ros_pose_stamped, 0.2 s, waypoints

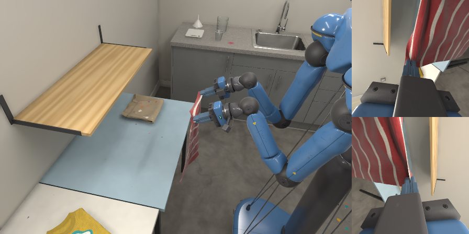R 549 -137 1184, 88 0 -47, 47 0 88, 3. L 548 67 1183, 88 0 -47, -47 0 -88, 2. Base. Camera 473 893 1851, 15 -77 -62, -98 -22 2
right_pose: {position: {x: 0.5487, y: -0.1366, z: 1.1838}, orientation: {x: 0.607, y: 0.606, z: 0.362, w: 0.365}}
right_gripper: {position: 0.0026}
left_pose: {position: {x: 0.5478, y: 0.0674, z: 1.1827}, orientation: {x: -0.606, y: 0.606, z: -0.363, w: 0.365}}
left_gripper: {position: 0.0022}
base: {forward: 0.0000, left: 0.0000, turn_left: 0.000}

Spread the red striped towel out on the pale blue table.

right_pose: {position: {x: 0.5490, y: -0.1370, z: 1.2163}, orientation: {x: 0.606, y: 0.606, z: 0.363, w: 0.365}}
right_gripper: {position: 0.0000}
left_pose: {position: {x: 0.5478, y: 0.0676, z: 1.2155}, orientation: {x: -0.608, y: 0.606, z: -0.362, w: 0.364}}
left_gripper: {position: 0.0006}
base: {forward: 0.0002, left: 0.0002, turn_left: 0.000}
